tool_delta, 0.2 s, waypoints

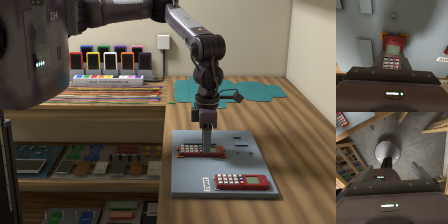R -225 129 889, 0 100 0, -29 0 -96, 110. L 112 489 1149, 0 100 0, -2 0 -100, 42. Base. Camera 530, 0 32 95, 100 0 0

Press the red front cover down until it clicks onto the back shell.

R502499500500500500500 L498499513500499500500 B500500500
